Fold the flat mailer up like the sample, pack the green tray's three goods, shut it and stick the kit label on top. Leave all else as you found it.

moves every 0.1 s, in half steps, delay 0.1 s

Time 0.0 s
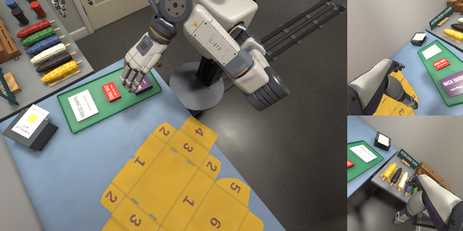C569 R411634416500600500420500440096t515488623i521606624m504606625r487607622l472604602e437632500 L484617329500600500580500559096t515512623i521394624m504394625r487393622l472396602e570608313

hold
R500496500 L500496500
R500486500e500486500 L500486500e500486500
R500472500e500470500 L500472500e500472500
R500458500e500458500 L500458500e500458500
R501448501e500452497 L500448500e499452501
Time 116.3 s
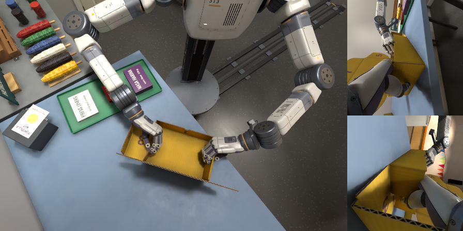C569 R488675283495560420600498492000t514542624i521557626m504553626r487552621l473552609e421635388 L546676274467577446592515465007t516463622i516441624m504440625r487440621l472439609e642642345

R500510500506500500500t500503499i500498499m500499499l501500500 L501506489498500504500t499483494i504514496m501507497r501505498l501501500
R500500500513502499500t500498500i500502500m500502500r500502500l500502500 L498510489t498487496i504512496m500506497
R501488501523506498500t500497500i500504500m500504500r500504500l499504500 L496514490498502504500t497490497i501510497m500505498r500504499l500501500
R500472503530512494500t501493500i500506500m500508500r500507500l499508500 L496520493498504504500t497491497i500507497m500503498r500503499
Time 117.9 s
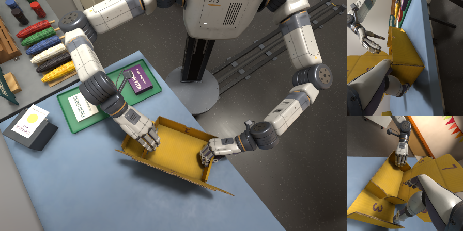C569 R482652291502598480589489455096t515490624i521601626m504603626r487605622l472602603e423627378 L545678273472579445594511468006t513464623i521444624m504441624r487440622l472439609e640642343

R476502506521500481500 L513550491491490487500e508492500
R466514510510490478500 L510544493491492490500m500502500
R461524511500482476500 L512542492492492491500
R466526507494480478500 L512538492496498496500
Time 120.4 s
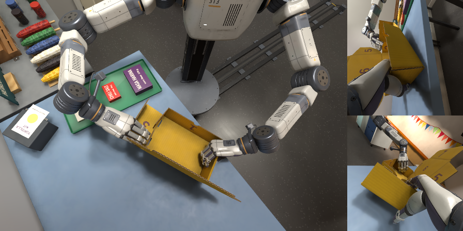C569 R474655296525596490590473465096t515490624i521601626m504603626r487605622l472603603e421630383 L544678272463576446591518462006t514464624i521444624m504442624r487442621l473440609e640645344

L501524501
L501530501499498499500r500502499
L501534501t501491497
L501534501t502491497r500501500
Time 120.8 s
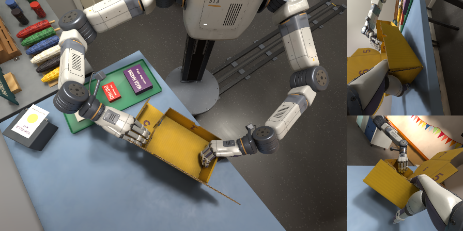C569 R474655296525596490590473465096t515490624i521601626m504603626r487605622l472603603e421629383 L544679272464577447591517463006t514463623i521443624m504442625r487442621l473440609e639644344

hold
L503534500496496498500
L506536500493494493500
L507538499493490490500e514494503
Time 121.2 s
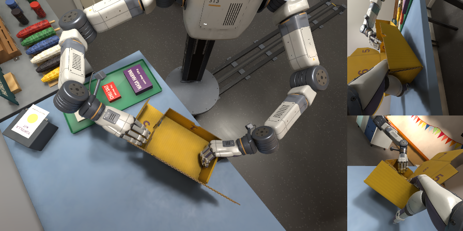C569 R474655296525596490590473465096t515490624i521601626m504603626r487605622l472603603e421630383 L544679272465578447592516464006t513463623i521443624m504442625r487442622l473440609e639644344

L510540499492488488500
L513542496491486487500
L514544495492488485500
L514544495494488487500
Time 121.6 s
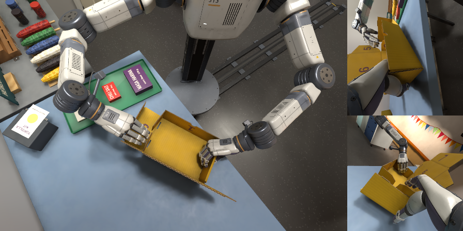C569 R474655296525596490589472465096t515490624i521601626m504603626r487605622l472603603e421630384 L545679272476578443595508470006t513463623i521443624m504441625r487440622l473440609e640639342

L516544496495490491500
L513540496
L506526497500506506500
L500510500501514516500
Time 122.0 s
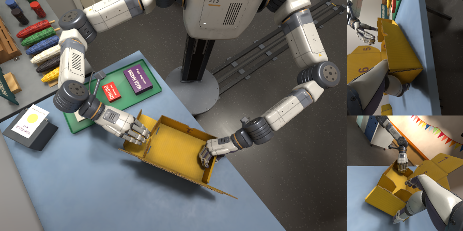C569 R474655296525596490590473465096t515490624i521601626m504603626r487605622l472603603e421630383 L546679272484578440597501475006t513463623i521443624m504441625r487441622l473440609e641636342

L497508500501512516500
L497508500
hold
L499508501497502503500i500504499r500502499
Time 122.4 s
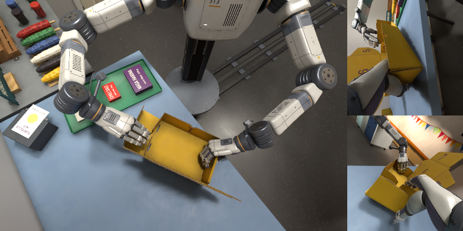C569 R474655296525596490590473465096t515490624i521601626m504603626r487605622l472603603e421630383 L545679272475578443595508470006t514464623i521444624m504442625r487442622l473440609e641639343

hold
hold
hold
L500504500500504506500
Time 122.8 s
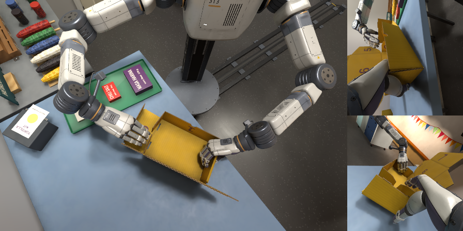C569 R474655296525596490590473465096t515490624i521601626m504603626r487605622l472603603e421630383 L545679272474578443595509469006t514464623i521444625m504442625r487442622l473440609e641639343

L500500500501508513500
L500494500501510516500
L501492499501510516500e500516506
L499496499t501491497
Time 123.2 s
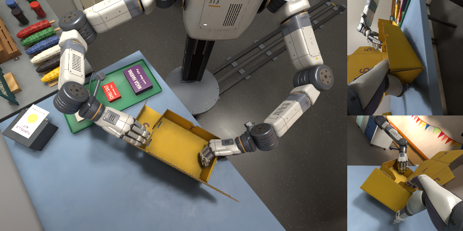C569 R474655296525596490590473465096t515490624i521601626m504603626r487605622l472603603e421630383 L545678272466577446592515464006t514464624i521444625m504442625r487442622l473440609e641643344

L497504500500504506500r501501500
L499512501499502501500t500490497
L501520501
Rl499500500 L501528501499500499500
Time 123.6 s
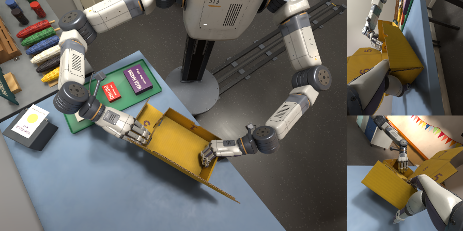C569 R474655296525596490590473465096t515490624i521601626m504603626r487605622l473603603e421629383 L544678272463576446591518463006t514464624i521444625m504442624r488442622l473440609e640643344

L501534501
L501538501t502491498r500502499
L501538501497498500500
L503540500
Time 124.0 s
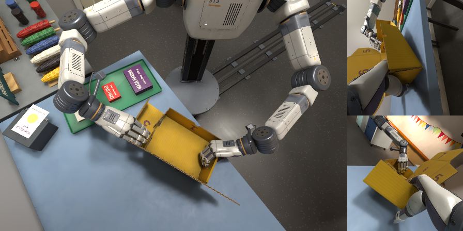C569 R474655296525596490590473465096t515490624i521601626m504603626r487605622l472601604e421629384 L544679272464577447591517463006t514464624i521444625m504442624r488442622l473440609e639643344

L503540500494496497500
L506542500493494493500
L507544499493490490500
L511546498492488488500
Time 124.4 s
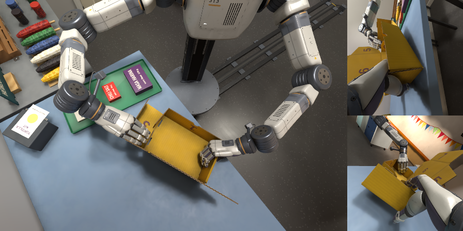C569 R474655296525596490590473465096t515490624i521601626m504603626r487605622l472601604e421630384 L544679272468578446593514465006t514463624i521443625m504442625r488441622l473440609e639642343

L513548496491488487500
L516550496492486485500t503492497m500503499r500502499
L517550495494486487500
L519550494495490491500e510496502
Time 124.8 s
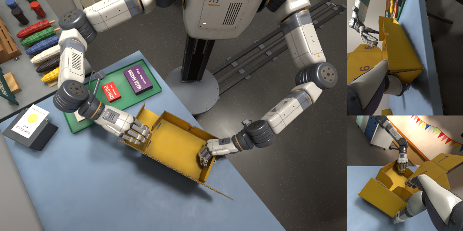C569 R474654296525596489589472465096t515490624i521601626m504603626r487605622l472601604e421630384 L544679272478578442596505471006t513463624i521443625m504441625r487440622l473439609e640637342

Re499494501 L516546494e510504505
L510528496500504506500
L504510499504512516500
L504508499501512516500
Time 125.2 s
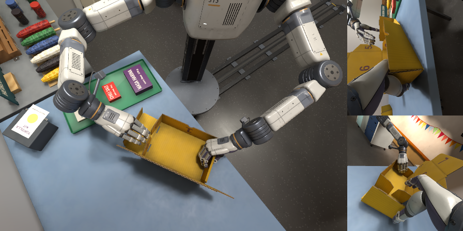C569 R474655296525596490590472465096t515490624i521601626m504603626r487605622l472601604e421629384 L545679272481579441596503473006t513463623i521444624m504441625r487440622l473440609e641636342

L501508499
hold
Lm500501500
hold
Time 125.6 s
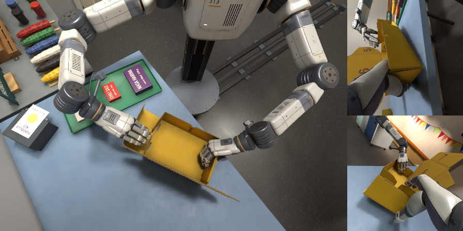C569 R474655296525596490590473465096t515490624i521601626m504603626r487605622l472601604e421629384 L545679272474578443595508469006t514464624i521444625m504442625r487441621l473440609e641638342

R501494499t500514501i500491500m500489500r500488500l500490505
R500480500 L501510499497500500500t501491497
R508464500503502503500t500512500i500491499m500489499r500488500l500489504 L500508500496500496500m500502499
R523450501507508510500t500509499i500492499m500489499r500488500l500488501 L497508500493500490500
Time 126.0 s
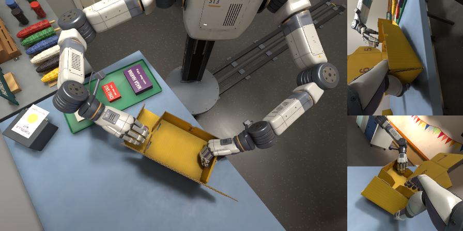C569 R474653296525596490590473465079t515500625i521594626m504595626r487595622l472593608e421628383 L545679272475578443595508469006t514464624i521444625m504442625r487441621l473440609e641637342

R540458502509514519500t500511500i500490500m500488500r500488500l500490500 L496508498492500488500
R552478504513518526500t500512500i500488500m500488500r500488500 L496508498492500488500
R565502500514520528500t500505500i500494500m500495500r500495500 L497506497493500490500r501500500
R578512491512520525500t500503500i500495500m500495500r500496500 L497506497493500493500t501491497
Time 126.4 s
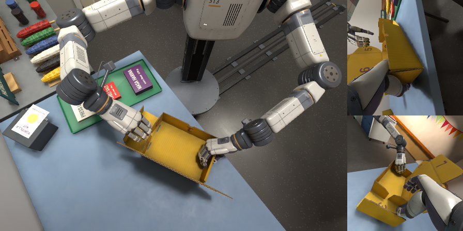C569 R480645297513599494589485456055t515512625i521583626m504582625r487582622l473580609e422625379 L544679272481578440595499469006t514464624i521444625m504442625r487441621l473440609e640634341

R590520480509516519500t500499500i500499500m499500500 L500506497496500496500
R598526468505512509500t500504500i500497500m500498500e546506431 Lr499500500
R597540458t500502500m500498500e548514437
R588554457500504500500t500504500i500497500m500498500 Lt500491497
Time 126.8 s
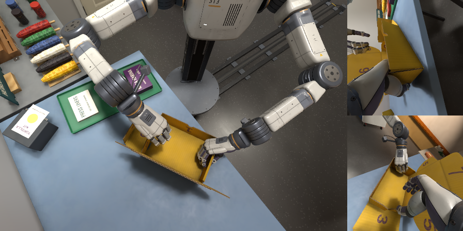C569 R497649294500600500584500446049t515515625i521579625m504579625r487578622l473579609e429625367 L544679272484577439595495469006t514464623i521444625m504442625r488441621l473440609e639633340

R570572466t499500500i500499500m500501500 L500506497
R546590480500502500500m500499500
R523584490t500499500
R512564495m500499500
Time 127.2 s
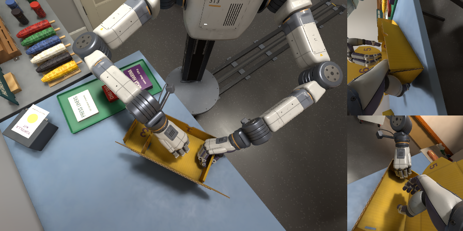C569 R512665287500600501583501444045t515517625i521576625m504577625r487578622l473579609e439633359 L544679272483577439595495469006t514464623i521444625m504442625r487440622l473440609e639633340

R504538496
hold
hold
hold
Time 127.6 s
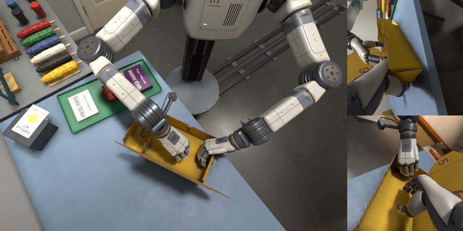C569 R513671287500600500583500444045t515517625i521576625m504577625r487578622l473579609e439635359 L544679272483577439595495469006t514464623i521444625m504442625r487440622l473440609e639633340

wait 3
R499498499
hold
hold
R500502500
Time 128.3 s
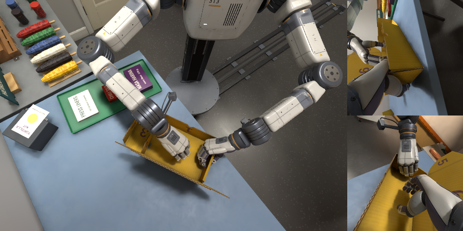C569 R513671287500600500583500444045t515517625i521576625m504577625r487578622l473579609e439635359 L544679272483577439595495469006t514464623i521444625m504442625r487440622l473440609e639633340

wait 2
R499510501
R500522503500502500500
R500536506500504500500 Lt499491497i499505498r501501500
R501544507
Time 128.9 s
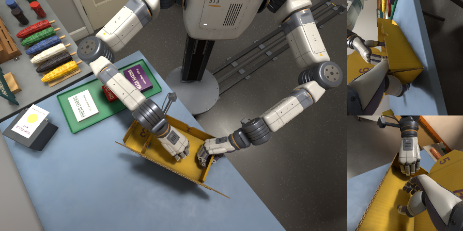C569 R513674287500600500582500443045t515517625i521576625m504577625r487578622l473579609e439636360 L544679272483577439595495469006t513464623i521444625m504442625r487440622l473440609e639633340

R500544506500502500500
R499536501
R499526499 L501504499499502501500
R499524499 L500504497500506506500
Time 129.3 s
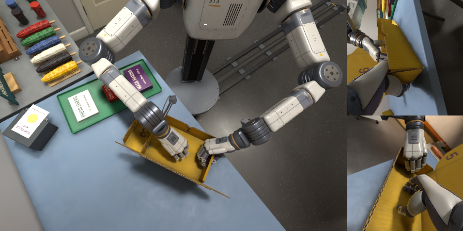C569 R513680288500600500582500442045t515516624i521576625m504577625r487578622l473579609e438639361 L544679272483577439595495468006t513464623i521444625m504442625r488441622l473440609e639633340

Ri500501500e499500501 L500502494504514513500
Rt500501500 L499500493506520519500i500504499r500501499
Rt500502500 L499498490509524524500t500489497
L499502490510526526500i500502500
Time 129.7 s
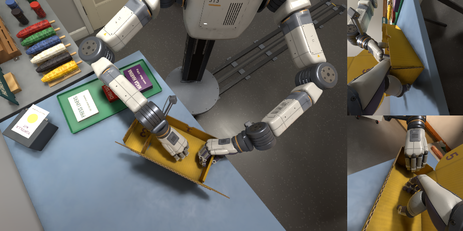C569 R513680288500600499582500442046t515516624i521576625m504577625r487578622l473579609e438638361 L543678272470578445591506459007t514467624i521446624m504443624r488442621l473440609e637638341

Rt499502500i500502500 L499510490507524523500
L498520491504516516500t498487496i500501499
Rt499503500 L499532493
Ri500502501 L500540492i500501499
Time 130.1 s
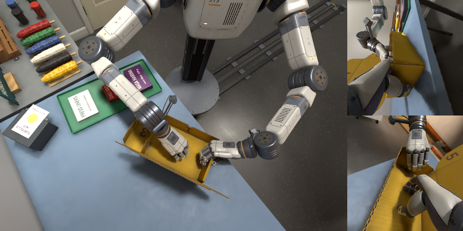C569 R513680288500600499581500442046t515516624i521577625m504577625r487578622l473579609e438638361 L543677272458577452586516451011t515470625i521445624m504444624r488442621l473440609e635642342

L502544490t501484495i500503499
Ri501501501 L502546490
R499524496
hold
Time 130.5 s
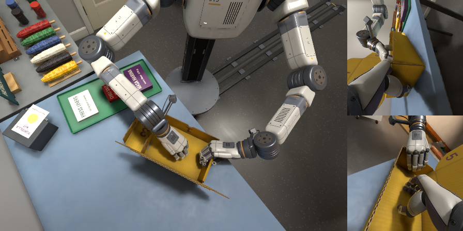C569 R513680288500600499581499442045t514517624i521577626m504577625r487578622l473579609e438638361 L543678272459578452586516452010t514470625i521445624m504444624r488442621l473440609e634642341

Rt500501501
hold
Rt501501501i501500500
L502546490496506504500
Rt501500500 L502546490494504503500
L502548490494502500500t502485496
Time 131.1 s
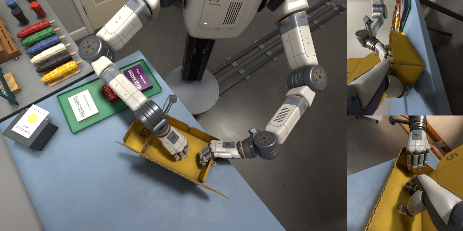C569 R513680289500600499581500442045t514518625i521578626m504577625r487578622l473579609e438638361 L543678272460578452587515452010t514469625i521445624m504443624r488442621l473440609e634642341

Rt502500500 L505550490493500498500e505514506
Ri500499500 L506552489492496494500
L508554488489492491500
Rt502500500 L508554488488492490500
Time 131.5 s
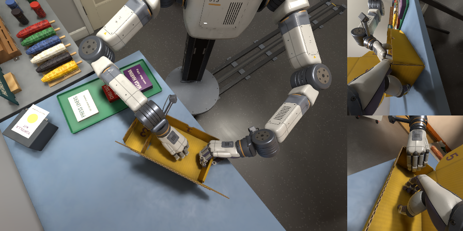C569 R513680288500600499581500442045t514517624i521578626m504577625r487578622l473579609e438638361 L543678272466579449589510455009t514467624i521443625m504442624r488441621l473440609e635639341

L509552489488492490500r499500500
L510552488489492491500
L510550488492494494500
Rt503499500
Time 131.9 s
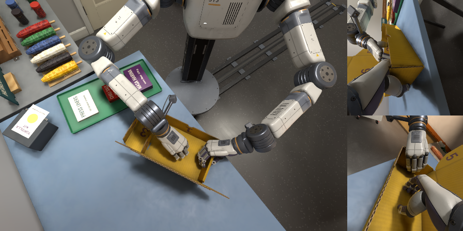C569 R513680288500600499582499442045t514517624i521578626m504577625r487578622l473579609e438638361 L543679272475579444592501461009t513465624i521441625m504441625r487441621l473440609e636636340

hold
Ri500498499
hold
Rt503500501
Rt503499501 Lt503487496i499508498m500504499r501501500
Ri500501500 L510542488t504478492i499513496m501506498r501502500l500501500
Ri500501501 L509536489t505474489i499515494m501508497r501503499
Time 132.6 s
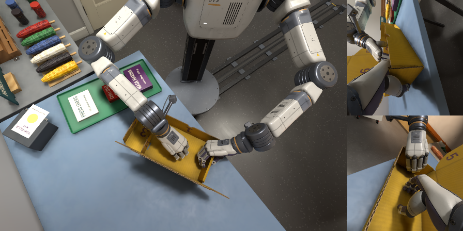C569 R513680288500600499582500442044t515518624i521576625m504577625r487578622l473579609e438638361 L543679272476579443592500462009t513465624i521441625m504440625r487440621l473440609e636635340

L506526489496504504500t505474489
L502516493497504506500i499514494r500503499l500501500
Rt503499501 L500510494497506508500
Ri499502500 L499506496i500512495
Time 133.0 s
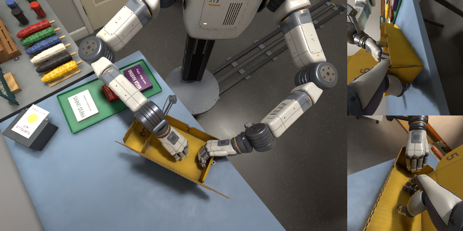C569 R513680288500600499582500442045t515516624i522575625m504577625r487578622l473579609e438638361 L544679272477579444592500461004t513463623i520445624m505443624r488442621l473441609e637635340

Rt502500501 L499506496
Ri499503500
hold
hold
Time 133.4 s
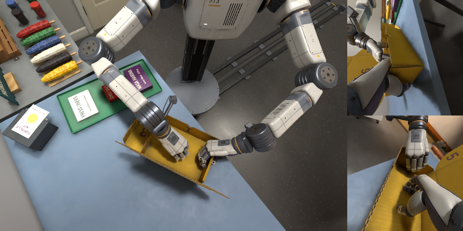C569 R513680288499600500582500442046t516516625i521577625m504577625r487578622l473579609e438638361 L543678271475579443592501461004t515464624i521445624m505444624r488443621l473442609e637635340

hold
Rt501501500i500502501 L500512494t503473488l500501500
L500516494
Rt500501500 L502524496
L503532494t502473488l500501500
L503538494m500504498
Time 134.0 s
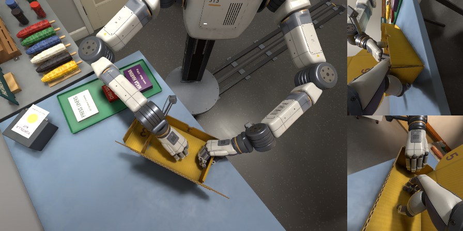C569 R513680288500600499582500442045t516517625i520577626m504577625r487578622l473579609e438638361 L543679271475578443592501461004t514464624i521445624m505444624r488443621l473442609e637636340

L503540494t504474489
Ri501501500 L505542493
hold
hold
L503544492497504503500
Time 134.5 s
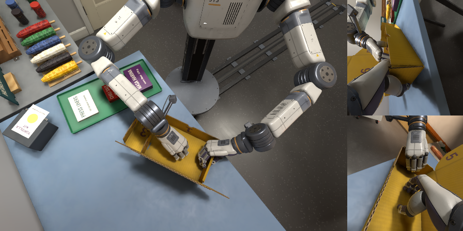C569 R513680288500600499581500442045t515517625i521578626m504577625r487578622l473579609e438638361 L543679271476579443592501461004t514464624i521446624m505444624r488443621l473443609e636636340

Ri501500500 L505546493497502503500
L505550493496500501500
Rt501499500 L506556492496500498500
L506558492494500497500e503516506
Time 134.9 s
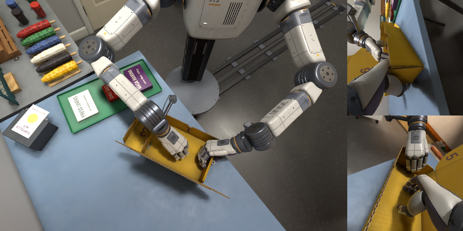C569 R513680288500600499581500442045t515517625i521578626m504577625r487578622l473579609e438638361 L544679271478579442593499463004t513463623i521445624m505444624r488443621l473443609e636635340

Ri501499500 L506560492494500497500
Rt501499500
hold
hold
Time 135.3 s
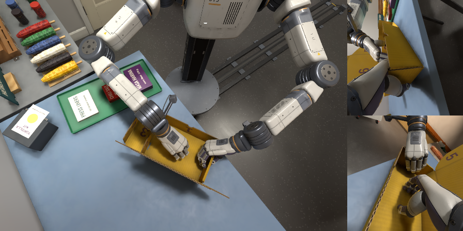C569 R513680288500600499581499442045t514517624i522578625m504577625r487578622l473579609e438638361 L543679271480578441593497464004t513463623i521445624m505444624r488443621l473443609e636633339

Ri500499500 L506554492499502501500
Rt502499500 L506548492498504504500
Ri500498499 L503536492500506506500
L502524493501508510500t504480493i499509497m500504499l500501500
Rt502500501i500498500 L500512494501510513500t501493498i500503499m500501500r500501500
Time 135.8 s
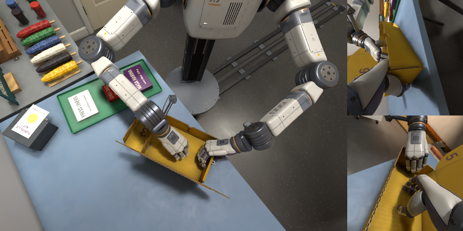C569 R513680288500600499582499442045t515516624i522577625m504577625r487578622l473579609e438638361 L543679272477579443593499462004t513464624i521446624m505444624r488443621l473443609e636634340

Rt501503500 L499500496501512513500t500501500i500499500m500499500r500499500l500499500
Rt501507500i499498500m500499500 L499496496501512513500t499502499i500496500m500496500r500496500l500496500
Rt500510499i499497500m500498500 L499494496t499503499i500494500m500494500r500493500l500493500
Rt500509499 Lt500509500i500488501m500489501r500490501l500491500
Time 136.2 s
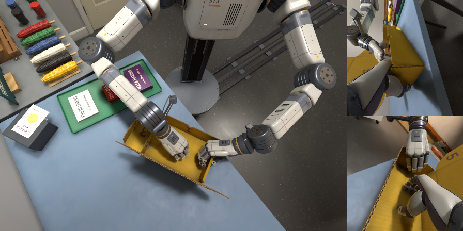C569 R513680288500600500582500442045t515516624i521575625m504576625r487578622l473579609e438638361 L543678272470578445590505458012t513469624i521443624m504441624r488440621l473440609e637637340

L499500496t501509500i500489501r500491501l500491500
Rt500506500i500498500 Lt502507500i500491501m500493501l500491500
Rt500503500i500499500m500501500 L500504497501502501500t501502500i500494500r500497500
Rt500501500i499500500 Lt501499500
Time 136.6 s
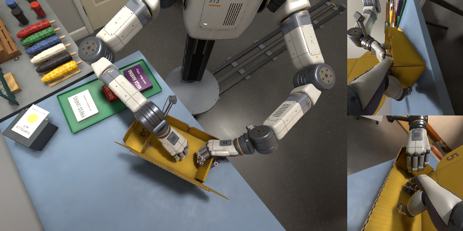C569 R513680288500600499582499442040t515520624i521575625m504575625r487578622l473579609e438638361 L543677272468577445590506456031t514477624i521430625m504432625r488431622l473429609e637637341

Rt500500501
Ri500501500 Li500501500
Rt500499501 Li500502500
Li500503500m499500500
L500506494
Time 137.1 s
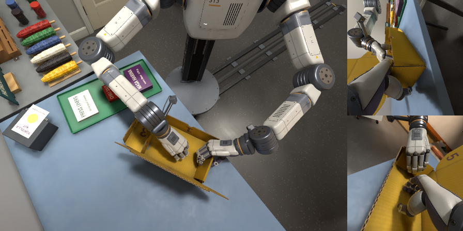C569 R513680288500600500582500442040t516520624i521575625m504576625r487578622l473579609e438638361 L543677272468577446590506456031t515476624i521428625m504431625r488430621l473428609e637638341

Rt499498500 Li500503500
Rm500501500 L502506496
hold
hold
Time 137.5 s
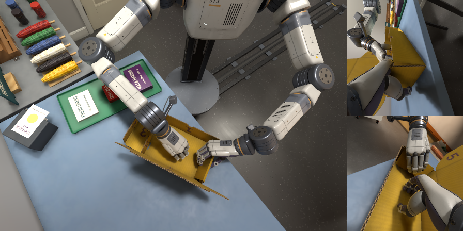C569 R513680288500600500581500442040t516520624i521575625m504576625r487578622l473579609e438638361 L543677272468578446590506456030t515476624i521430625m503431625r488430621l473428609e637638341

hold
L502508496501502501500t500496500i500501500m501505500r500505500l500505500
L502510496501504504500
L503512494503504506500m500505500r500505500
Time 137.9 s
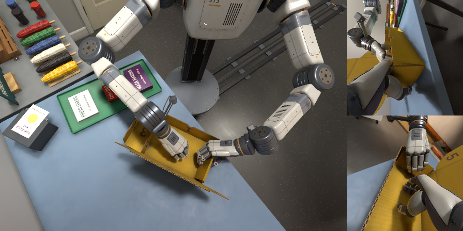C569 R513680288500600500581500442041t516520623i521575625m504576625r487578622l473579609e438638361 L543677272467578446589507456028t515474624i521430626m504433625r488433621l473430609e637638341

R497522500 L505514493503504506500t500497501m500499500r500505500l500505500
R497512500 L505514493501504504500t500497501
R496500501 Lt500496500
R494476500 Lt500497499i500503500m500503500r500501500
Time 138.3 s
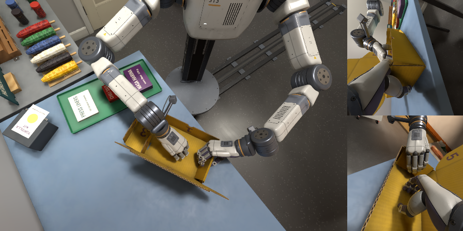C569 R513680288500600500581500442041t515520624i521576625m504577625r487578622l473579609e438638361 L542677272464578448588510454024t515471625i521431626m504433626r487437622l473436609e636639341

R493448501 Lt501490497i500506499m500505499r500502499
R486424505493498501500t500498501i500501501m500500501 Lt502484495i499509498m500506498r500503499
R473418509484496504500 Lt502484494i499509497m500505498
R457424515476494509500 Lt501484495i499509498m500506499l500502500
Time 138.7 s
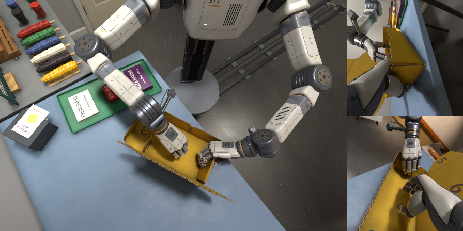C569 R510667289499600495582498443045t515517625i521577626m504577625r487578622l473579609e435633363 L544678271465578448588510454014t515466623i521436625m504437625r487439621l473436609e636639341

R445434520468492510500 Li500507498m500505499r500502499
R438460521465490513500 Lr500503499
R438486518464490514500 Lt502485495m500504498l500502500
R441506516465490515500 Lt502487496m500504499
